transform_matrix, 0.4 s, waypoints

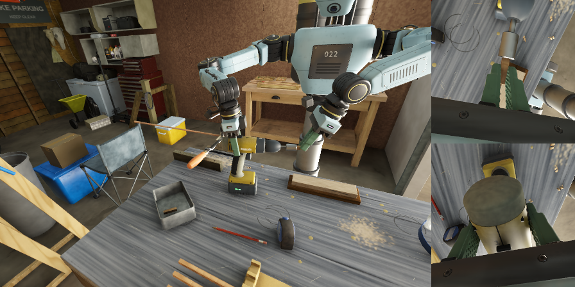R 489 -281 192, -2 17 -98, -99 -13 -1, 58. L 461 -66 216, 5 -43 -90, -99 -12 0, 9. Camera 1090 -116 568, -80 -33 -50, -35 94 -6
right matrix: 0.129 -0.992 -0.016 0.489 -0.976 -0.129 0.175 -0.281 -0.175 -0.007 -0.984 0.192; gripper: 0.058
left matrix: 0.111 -0.992 0.053 0.461 -0.895 -0.123 -0.428 -0.066 0.431 0.000 -0.902 0.216; gripper: 0.009

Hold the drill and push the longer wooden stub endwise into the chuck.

right matrix: 0.133 -0.991 -0.018 0.488 -0.975 -0.134 0.177 -0.278 -0.178 -0.007 -0.984 0.190; gripper: 0.048
left matrix: 0.112 -0.992 0.051 0.460 -0.892 -0.123 -0.436 -0.066 0.439 0.004 -0.899 0.217; gripper: 0.040
